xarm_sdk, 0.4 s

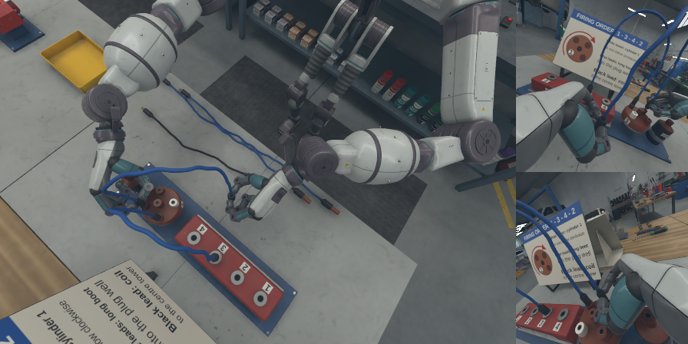R 1062 -35 122, 0 81 -58, 100 -1 -1, 3, tips 25 41 134, 27 72 135, 9 56 79. L 901 119 103, 39 -70 -60, -88 -47 -1, 6, tips 25 -39 133, 27 -75 135, 9 -56 78. Base. Camera 994 231 719, -31 -16 -94, -64 77 8
right.set_servo_cartesian([1062.2, -35.0, 122.2, -178.9, -54.4, 88.8])
right.set_gripper_position(21)
right.move_thumb(24.9, 40.9, 133.5)
right.move_index(27.1, 72.2, 135.1)
right.move_middle(8.9, 56.3, 78.8)
left.set_servo_cartesian([900.6, 119.0, 103.4, -179.0, -53.4, -62.6])
left.set_gripper_position(40)
left.move_thumb(24.7, -39.0, 133.1)
left.move_index(26.6, -74.6, 135.5)
left.move_middle(8.8, -55.5, 78.4)
base.move(0.0, 0.0, 0.0)

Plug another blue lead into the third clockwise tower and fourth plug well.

right.set_servo_cartesian([1062.3, -35.1, 116.0, -178.8, -54.4, 88.7])
right.set_gripper_position(0)
right.move_thumb(26.8, 61.0, 123.5)
right.move_index(30.9, 53.3, 124.1)
right.move_middle(8.9, 56.3, 78.9)
left.set_servo_cartesian([900.8, 119.1, 103.6, -179.0, -53.4, -62.6])
left.set_gripper_position(0)
left.move_thumb(25.6, -44.5, 131.0)
left.move_index(27.6, -68.6, 132.6)
left.move_middle(8.8, -55.3, 78.4)
base.move(0.1, -0.2, 0.0)
